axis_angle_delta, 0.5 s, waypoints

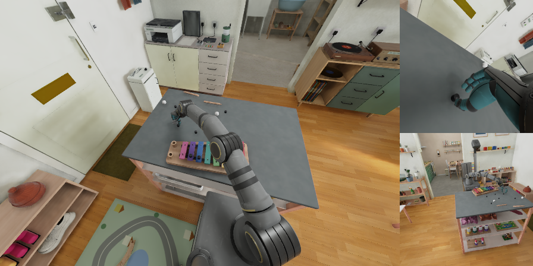R 538 455 40, 0 0 -100, 55 83 0, 27, tips 13 19 104, 18 59 106, 4 59 105. Base. Head 15 52. Camera 30 162 664, 58 17 -79, 26 -97 -1

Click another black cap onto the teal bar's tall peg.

position: -0.1 0.0 -2.4; rotation: -0.92 -0.39 0.03 0.4; gripper: 2.7; thumb: 0.0 0.0 0.0; index: 0.0 0.1 0.0; middle: 0.0 0.1 0.0
base: 0.0 0.0 0.0
head: -0.1 0.0
